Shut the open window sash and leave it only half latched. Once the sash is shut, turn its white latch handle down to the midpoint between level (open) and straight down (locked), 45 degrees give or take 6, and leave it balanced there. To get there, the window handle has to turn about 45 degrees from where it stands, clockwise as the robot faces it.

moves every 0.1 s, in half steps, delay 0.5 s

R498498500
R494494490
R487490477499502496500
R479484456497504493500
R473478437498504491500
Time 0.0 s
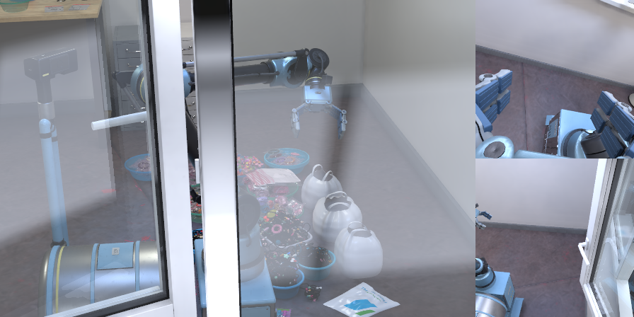C524 R551720785500560420401491494120

R466472421498506489500
R460466409497506487500
R457464405495506487500
R453462404493508486500
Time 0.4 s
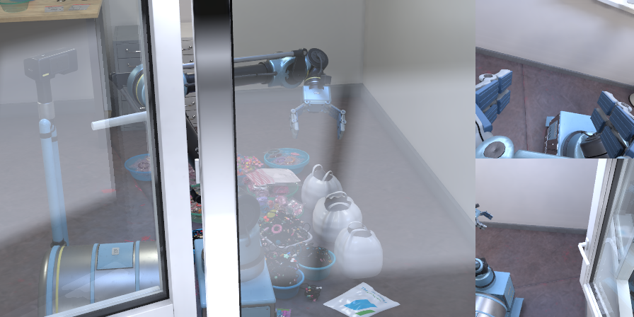C524 R550719781500560420400493495120

R456464411493508486500
R459466417495506487500
R459466424494504489500
R460468428494504489500
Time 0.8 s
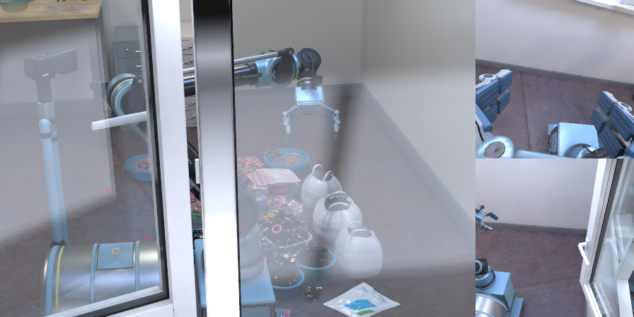C524 R542712761501559419400501500120

R463470433494506489500
R465470437494506489500
R466472439494504490500
R466474441496504491500
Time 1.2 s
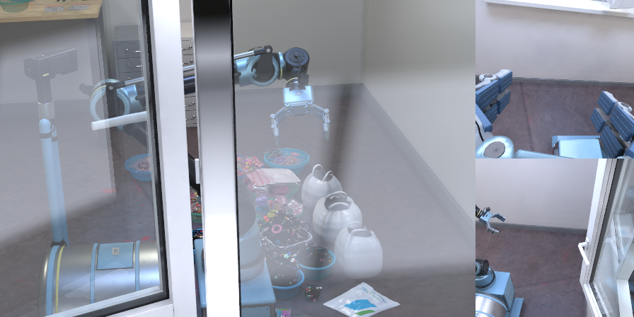C524 R534707745501557418401509505120

R466474441496504491500
R465472443496504491500
R465472443496504491500
R465474443496504491500
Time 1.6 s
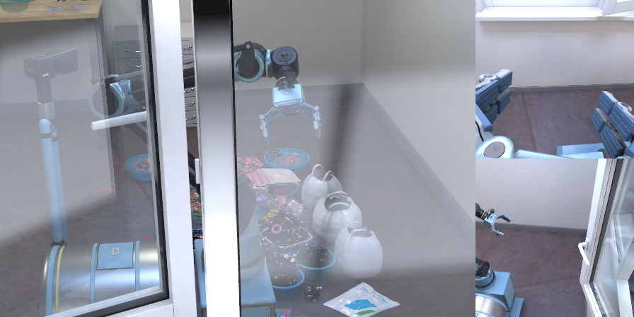C524 R526700730502554416402518509120

R463476443496506489500
R461474442496506489500
R461474442498504491500
R459474442498504491500
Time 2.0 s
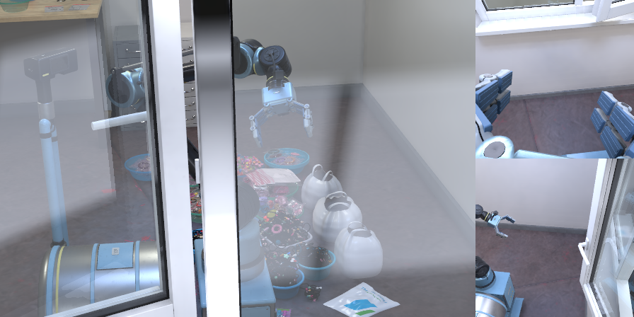C524 R520695719503553415404525512120

R456474439498506489500
R452472438498506489500
R452470438499506487500
R449468436497506487500
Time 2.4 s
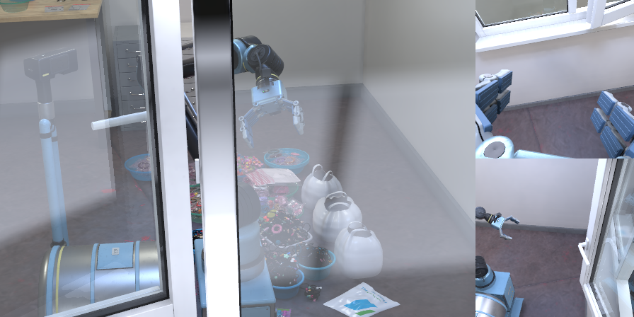C524 R513689707504551414406532515120

R444466430497508487500
R440464430497508485500
R436462429497508485500
R432458426498508483500
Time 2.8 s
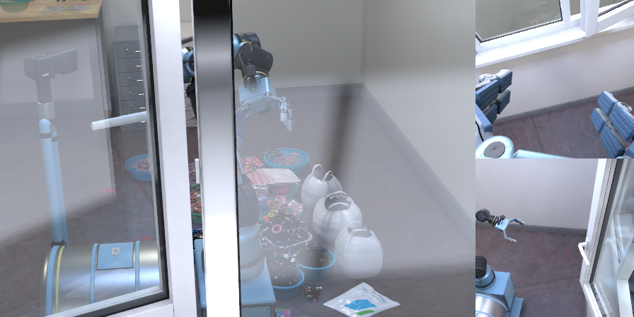C524 R506684697505549413409539517120

R429456423498508481500
R427454423496508481500
R427454423496508481500
R428454425496508481500
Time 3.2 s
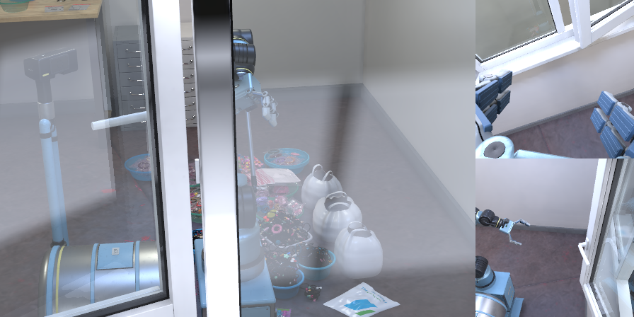C524 R495675681505547412416550521120

R430452425496508479460
R430452427496508479460
R428452427496508479460
R427452429496508479460
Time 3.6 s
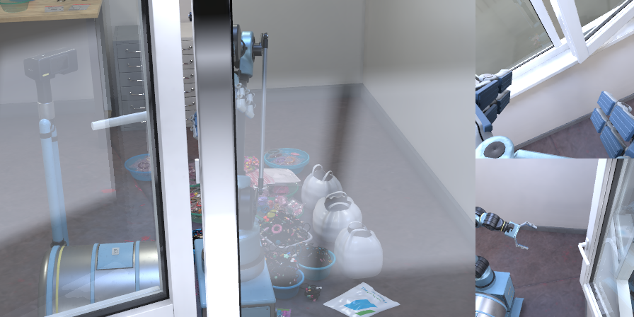C524 R482665665508543410426562524120

R429450429497508477471
R429450429497508477500
R429450429495508474500
R429448429495510474500
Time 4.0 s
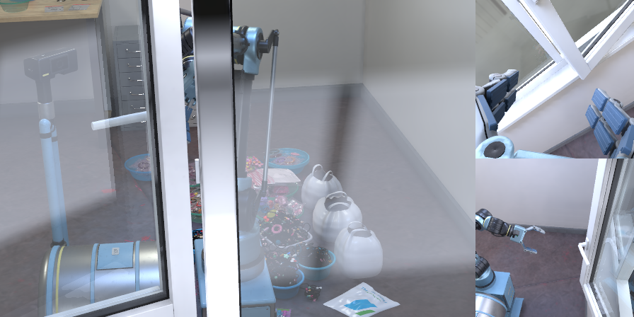C524 R468655649510540409438574526083

R431448430495508474500
R434448428496508472500
R433450430496508472500
R440454436498506473500
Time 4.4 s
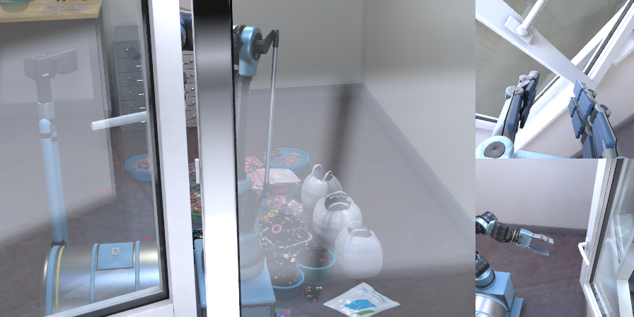C524 R455645636512537408451583527055

R447460443497506477500
R462470457496504483500
R476478470497504487500
R485488484
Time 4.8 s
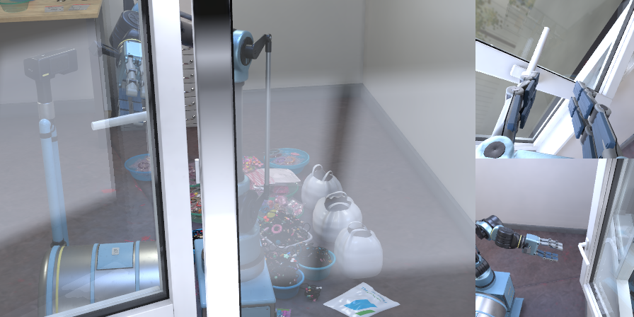C524 R441634621513532406470591527055

R493496494
hold
hold
hold
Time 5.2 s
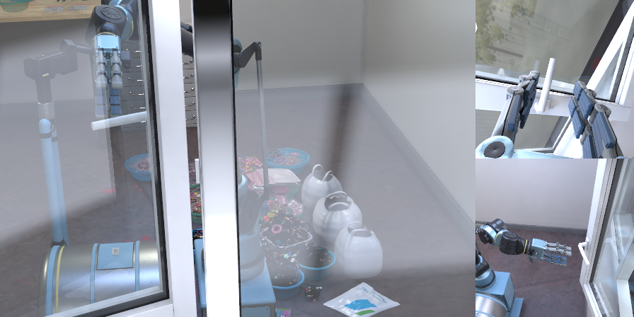C524 R431626610515529405486595527055

hold
R494500499
hold
hold
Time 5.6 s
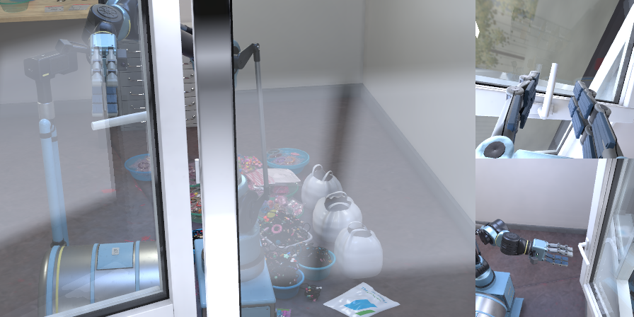C524 R431626609514528405487596526055

hold
R499504485498498498500
R500508471497496497500
R500514453495496495500
R504514446493494494485
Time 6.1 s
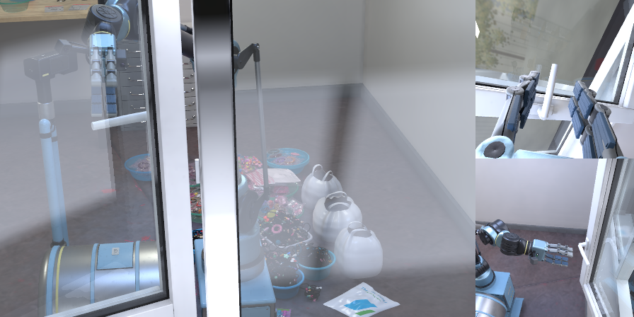C524 R431626609514528405487596526055

R506516436491492494500
R508514436491492494500
R509512441493494494500
R509510451495496497500
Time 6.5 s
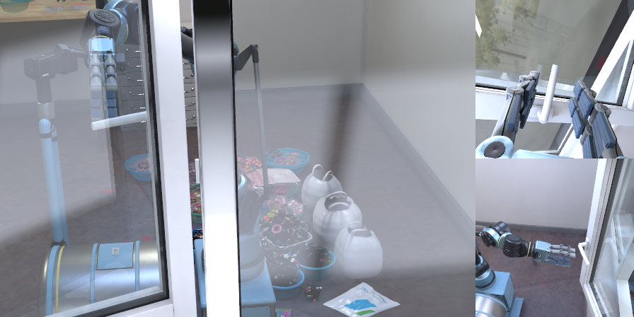C524 R431627605516526405488596524055

R506506462
R504504474
R501502488
hold
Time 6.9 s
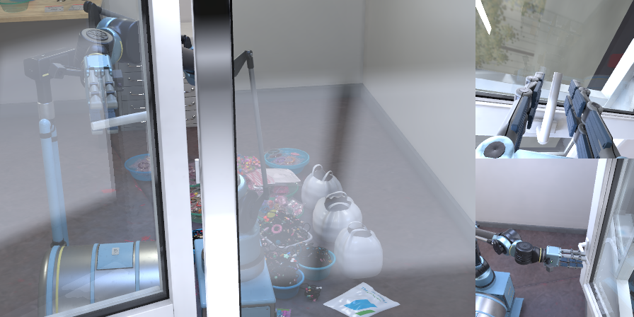C524 R433630592522520405491598518040

hold
R496498499500500498460
hold
R498500500500500500500
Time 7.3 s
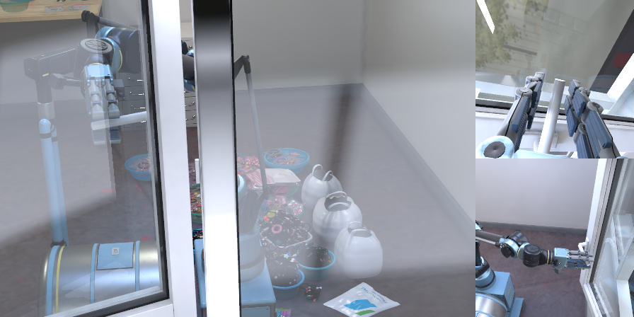C524 R435632584524518404492598516040

hold
hold
hold
hold
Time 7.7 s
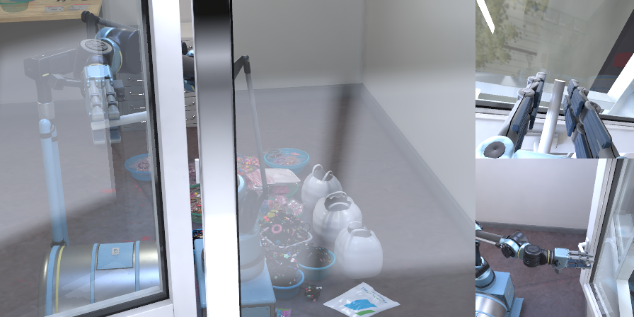C524 R435632584524518405492598517018

hold
R502496490500504500500
R511496478500506500500
R519496461500512500500
R524496448500514500500
R529496435498516500500
R530496427498518500500
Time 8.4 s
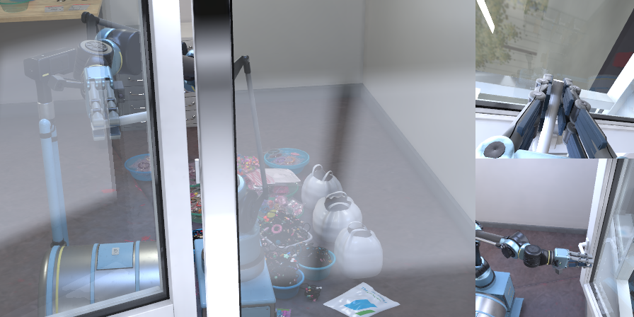C524 R435632584524518404492598516016

R530496420498518500500
R528496420498518500500
R522496427498516500500
R516496436498514500500
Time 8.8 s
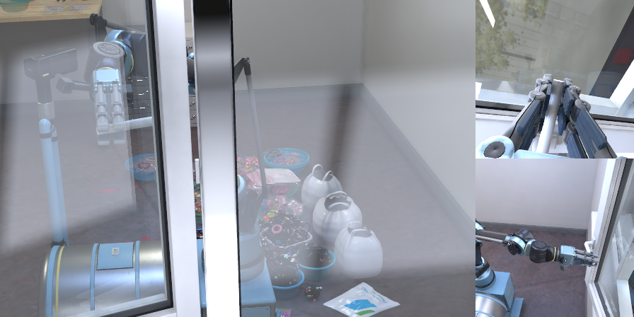C524 R439632577516518403493598517016

R511496451498510500500
R506494462498506500500
R503494476498504500500
R501494486
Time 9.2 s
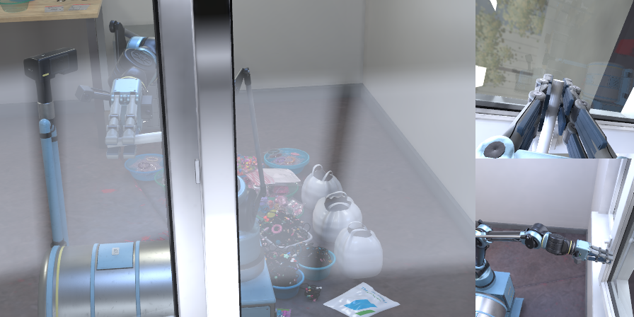C524 R446632558500518402496598518016

R499494494
hold
hold
hold
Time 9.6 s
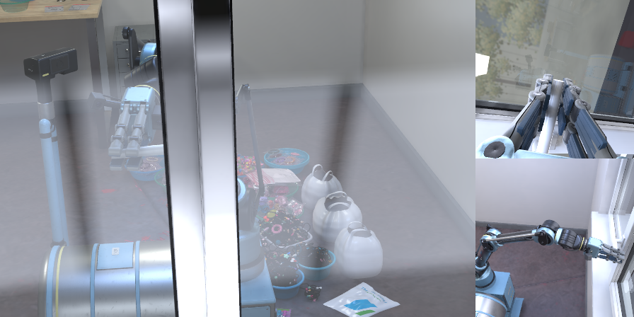C524 R448632548491518402497598518016

R498494500
R497496495
R498496491500498500500
R498496489
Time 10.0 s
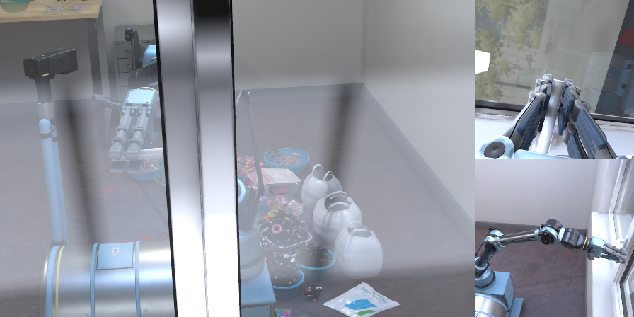C524 R449632546490518402498598518016

R498496489
R498496491
R496496491
R496496489
R492498500500500500500
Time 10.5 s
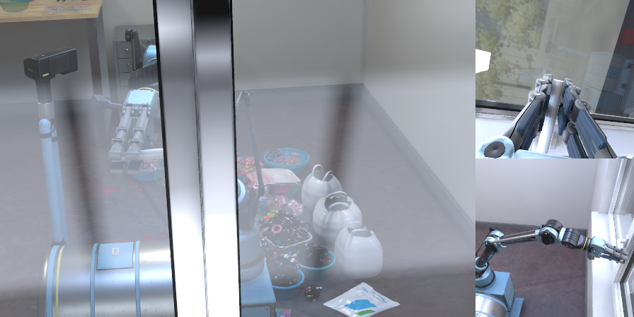C524 R449632545490518402498598518016

R494496501500498500500
hold
hold
hold
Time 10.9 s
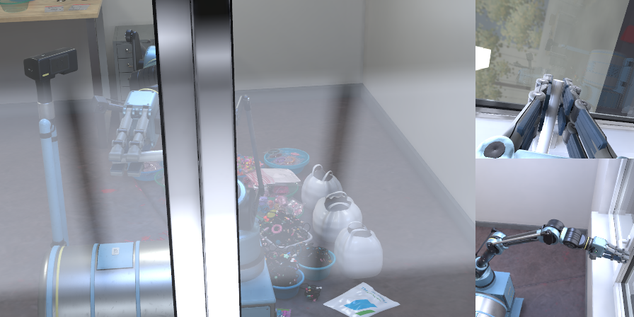C524 R449632544490518402498598519016

hold
hold
R496500499499498494500
R497506497501498488500
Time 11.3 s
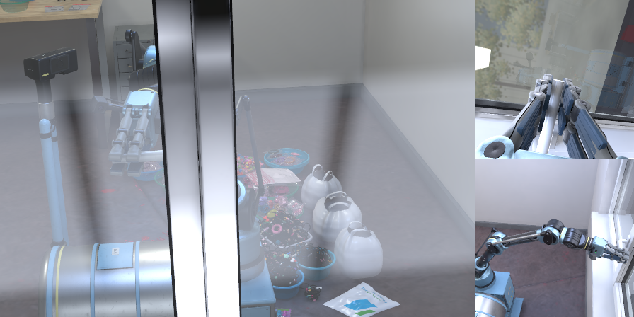C524 R449632544490518402498598519016

R499514494501498478500
R500524492503498466500
R502532490507498459500
R505532489507498459500
R508534492507498459500
R510532492507498459500
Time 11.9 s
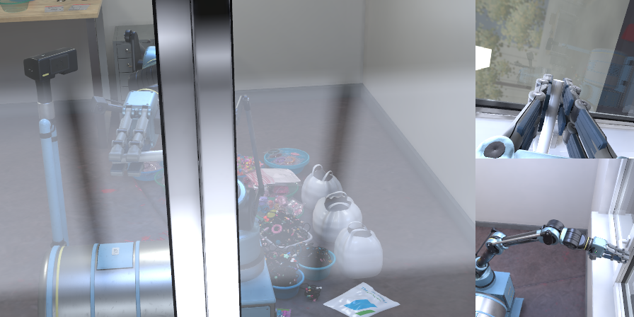C524 R449632544491518402499598518016

R512532492507498459500
R514532493507498459500
R516530491507498459500
R518530492507498459500
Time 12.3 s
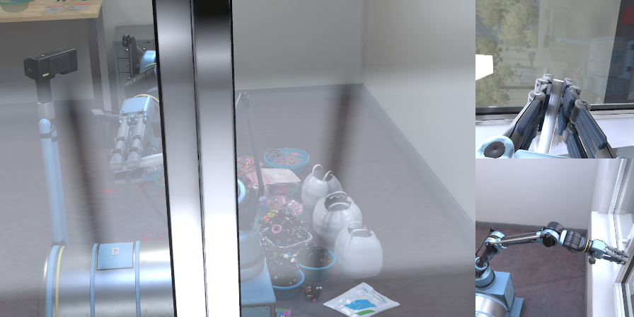C524 R450637544495520402519596519016

R520528492507496457500
R520528492507496457500
R522526493507496459500
R522524493505496458500
